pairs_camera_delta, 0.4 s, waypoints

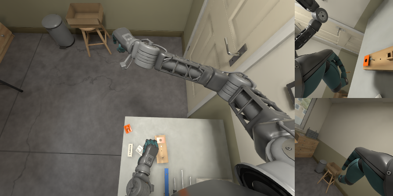R -137 -239 609, -41 -5 91, -41 -88 -23, 9, tips 15 29 124, 15 62 125, 6 44 74, -10 40 66. L 5 234 708, -19 -30 94, -64 76 11, 0, tips 18 -38 106, 20 -51 108, 6 -45 66, -10 -41 59. Base. Camera 844, 0 -36 -93

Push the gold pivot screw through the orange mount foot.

R: position x=-3 y=+47 z=+29 rotation rx=-4.1 ry=-0.3 rz=-0.7 grip=-9 thumb thumb_x=+0 thumb_y=+5 thumb_z=-1 index index_x=+1 index_y=-5 index_z=-1 middle middle_x=+0 middle_y=+0 middle_z=+0 ring ring_x=+0 ring_y=+0 ring_z=+0 | L: position x=-37 y=-15 z=+4 rotation rx=-3.0 ry=+11.4 rz=-11.8 thumb thumb_x=+1 thumb_y=-3 thumb_z=-1 index index_x=+0 index_y=+3 index_z=-2 middle middle_x=+0 middle_y=+0 middle_z=+0 ring ring_x=+0 ring_y=+0 ring_z=+0 | base forward=+0 left=+0 turn_left=+0.0
